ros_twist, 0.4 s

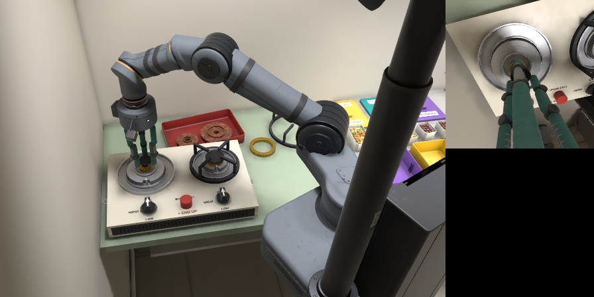R 592 256 129, -1 -1 -100, 13 -99 0, 38. Base. Camera -287 565 987, 62 -41 -67, -54 -84 1

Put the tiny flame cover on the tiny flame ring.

twist: {linear: {x: 0.004, y: 0.003, z: -0.001}, angular: {x: 0.00, y: 0.00, z: 0.00}}
gripper: {position: 0.000}
cmd_vel: {linear: {x: 0.000, y: 0.000}, angular: {z: 0.000}}
